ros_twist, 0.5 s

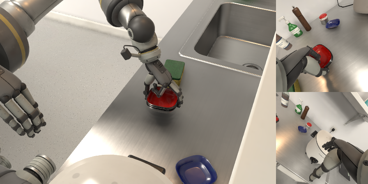R 501 -47 272, 0 0 -100, 100 0 0, 81, tips 13 -10 103, 18 89 104, 3 90 105, -11 90 102, -24 88 86. L 600 324 39, -17 -21 -96, -98 7 16, 38, tips 17 -24 105, 17 -35 53, 2 -115 88, -12 -115 84, -18 -32 46. Camera 855 -293 660, -33 67 -67, 90 44 0

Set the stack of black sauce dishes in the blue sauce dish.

right_twist: {linear: {x: 0.000, y: 0.000, z: 0.000}, angular: {x: 0.00, y: 0.00, z: 0.00}}
right_gripper: {position: 0.081}
right_thumb: {thumb_x: 0.000, thumb_y: 0.000, thumb_z: 0.000}
right_index: {index_x: 0.000, index_y: 0.000, index_z: 0.000}
right_middle: {middle_x: 0.000, middle_y: 0.000, middle_z: 0.000}
right_ring: {ring_x: 0.000, ring_y: 0.000, ring_z: 0.000}
right_little: {little_x: 0.000, little_y: 0.000, little_z: 0.000}
left_twist: {linear: {x: 0.023, y: -0.017, z: 0.022}, angular: {x: 0.00, y: 0.00, z: -0.14}}
left_gripper: {position: 0.023}
left_thumb: {thumb_x: 0.000, thumb_y: 0.000, thumb_z: 0.000}
left_index: {index_x: 0.000, index_y: 0.000, index_z: 0.000}
left_middle: {middle_x: 0.000, middle_y: 0.000, middle_z: 0.000}
left_ring: {ring_x: 0.000, ring_y: 0.000, ring_z: 0.000}
left_little: {little_x: 0.000, little_y: 0.000, little_z: 0.000}
